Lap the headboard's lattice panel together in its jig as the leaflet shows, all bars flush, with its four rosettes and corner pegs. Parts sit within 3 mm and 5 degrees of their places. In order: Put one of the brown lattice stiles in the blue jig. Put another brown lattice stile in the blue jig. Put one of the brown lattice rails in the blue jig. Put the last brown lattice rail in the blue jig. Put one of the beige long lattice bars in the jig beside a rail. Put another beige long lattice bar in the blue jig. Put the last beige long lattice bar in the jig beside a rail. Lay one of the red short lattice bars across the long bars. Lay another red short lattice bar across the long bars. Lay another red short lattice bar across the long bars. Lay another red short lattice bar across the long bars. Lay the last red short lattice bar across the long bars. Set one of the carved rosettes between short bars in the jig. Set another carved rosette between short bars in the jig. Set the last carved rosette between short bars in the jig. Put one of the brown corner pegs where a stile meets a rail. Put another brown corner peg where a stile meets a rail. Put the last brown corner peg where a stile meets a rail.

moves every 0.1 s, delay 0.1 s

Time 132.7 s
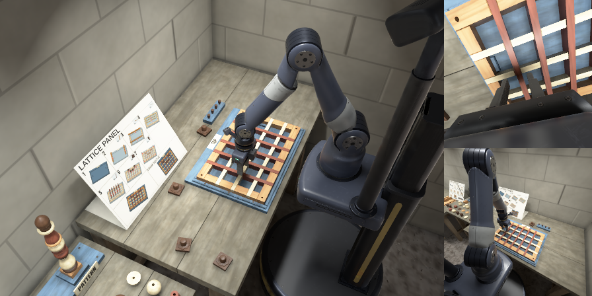C548 R522793485500600501547500588040e561661483

R489501451499502500500
R489501451
R489501450499501500500
R489500450500502500500
R489501451500502500500
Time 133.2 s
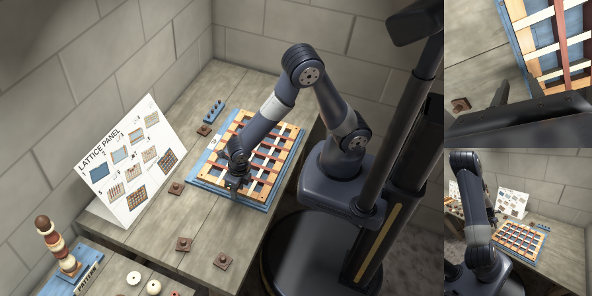C548 R516793457500600500550500587040e558664468

R489501452
R489501451499501500500
R489500450499502501500
R489500450499502501500
R489501451499502500500
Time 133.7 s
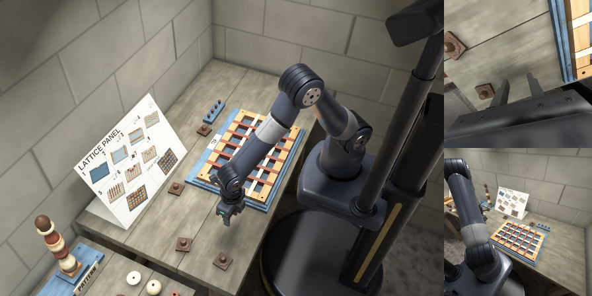C548 R510793432500600500552500585040e557669456

R489501451
R491503457500501500500
R493507464
R495510477499501500500
R498512489
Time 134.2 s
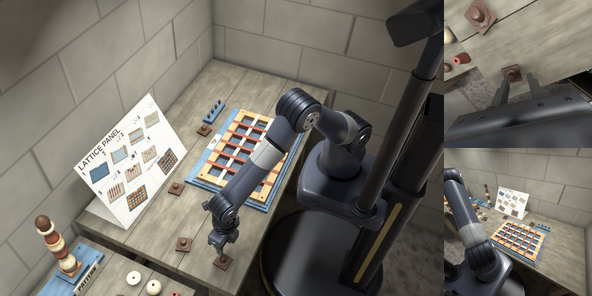C548 R505794407500600501554499584040e554679443

R500510497
hold
R500501500500500501500
hold
hold
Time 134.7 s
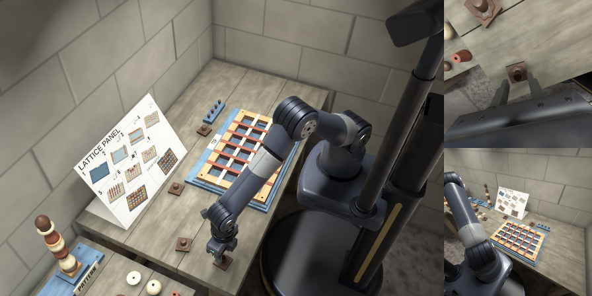C548 R504798404500600500555500584040e553682441

hold
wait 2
R501507500
R501512500
R501512500
R501509501
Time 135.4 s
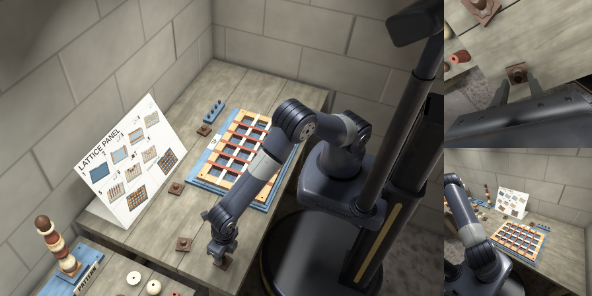C548 R504801404500600500555500584040e552683440

R500506501
R500504501
hold
hold
R501501500500500500460
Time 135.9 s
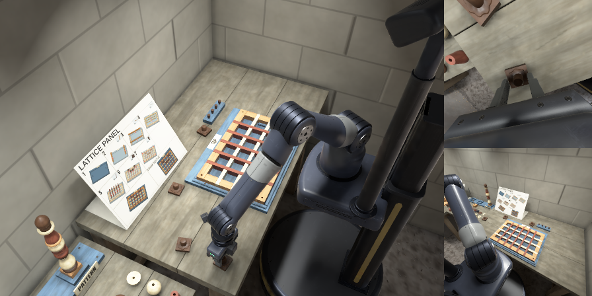C548 R504803404500600500555500584040e551685440

hold
hold
hold
hold
hold
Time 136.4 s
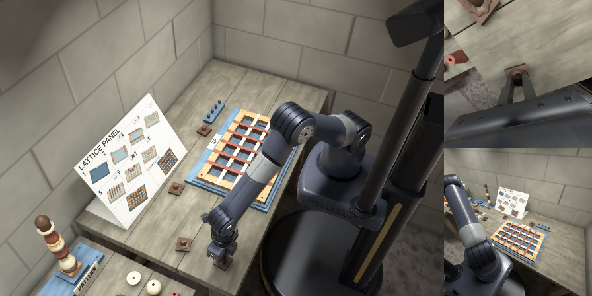C548 R504804404500600500555500584021e551685439

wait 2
R501491505
R503481512
R506469529500499500500
R509464548500498500500
R512471560500498500500
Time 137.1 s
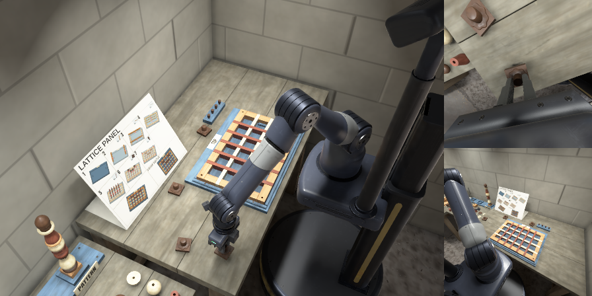C548 R506793413499600500554500584021e554678445

R513485563
R513494564501498499500
R513499565
R513501565500498500500
R513501565500497500500
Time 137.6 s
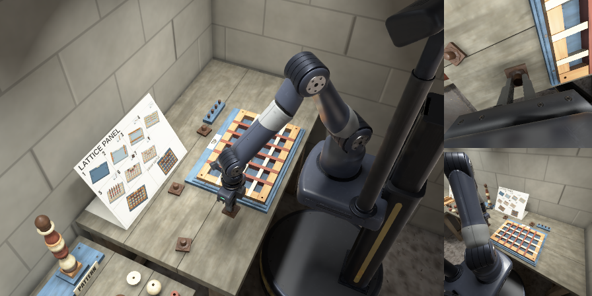C548 R512787447500600500551500586021e560664464

R513501564
R513501565501498500500
R513501566501498500500
R513502564501498500500
R513502565501498500500
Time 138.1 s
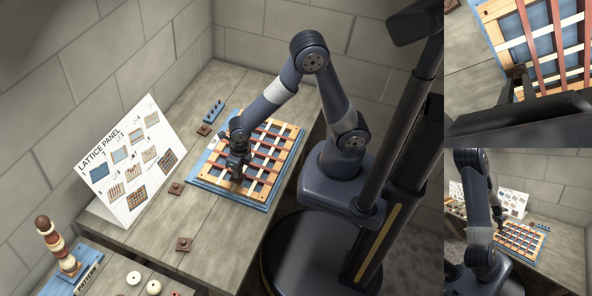C548 R518787483500600500547501588021e564659482

R512502564501498500500
R512505562501498500500
R511509555501498500500
R507512536
R503513518
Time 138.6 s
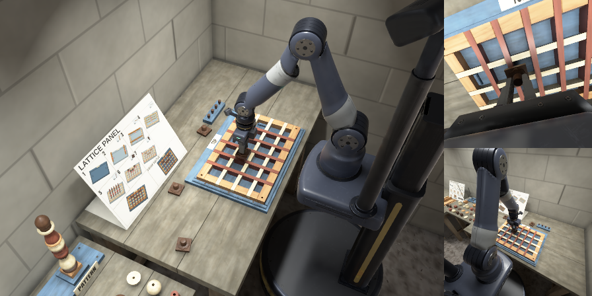C548 R525790515499600500544500590021e565660501

R501509506
R500504502
hold
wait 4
R501502500
R501504500
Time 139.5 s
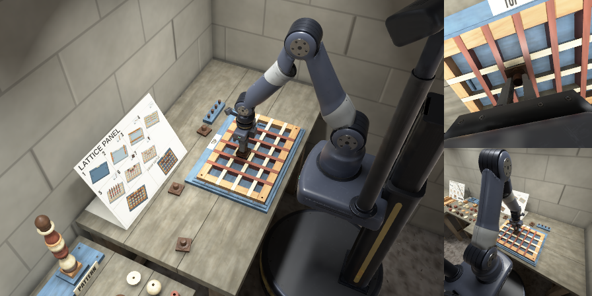C548 R525792517499600501544500590021e564661502

R501505500
R501506500
R501507500
R501509500
R500510500
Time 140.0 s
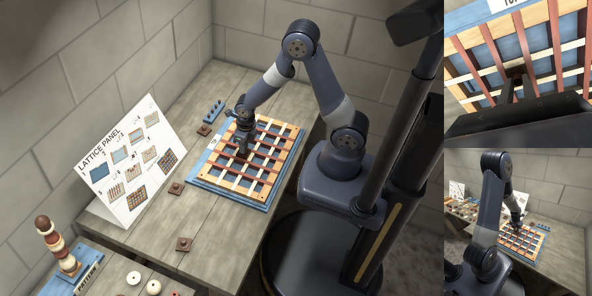C548 R525795517499600501544500590021e562662503

R500511500
R501509500
R501507500
R501505500
hold
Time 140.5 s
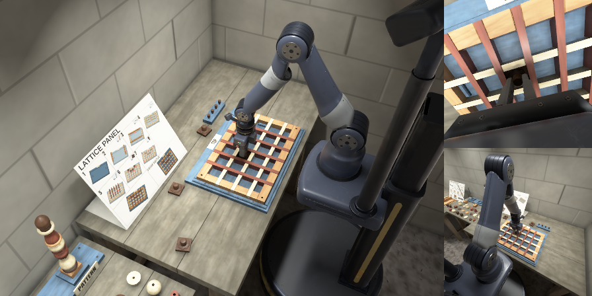C548 R525800517499600501544499590021e558665504

hold
R500502500500500500512
hold
hold
hold
R501497500
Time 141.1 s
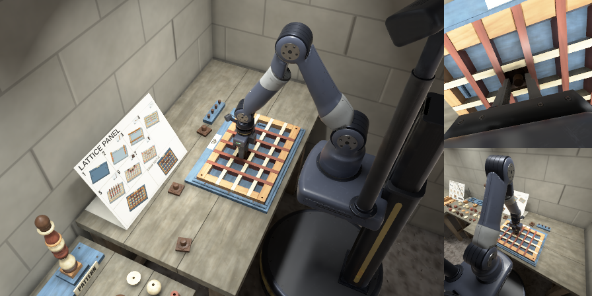C548 R525800517500600501544499590033e558666504

R501490500
R499486498
R497485493
R491489483500501500500
R484495471500502500500
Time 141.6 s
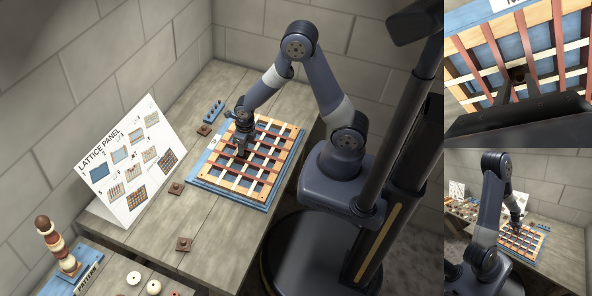C548 R523794514500600501544499590033e562662500

R479500462500502500508
R477501458499503500500
R475501456499503500500
R475501455500503500500
R475501455500503501500
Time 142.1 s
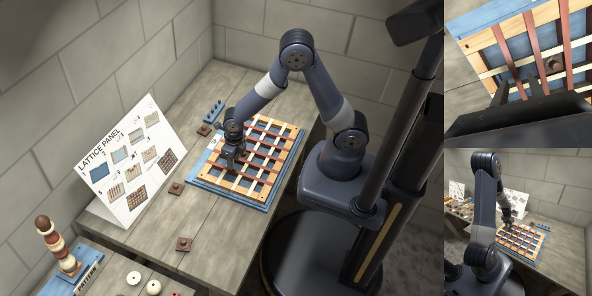C548 R511793492500600501548499587041e555665487

R475500455499503501500
R475501455499503500500
R476501456499503500500
R475501455
R476500456500502501500
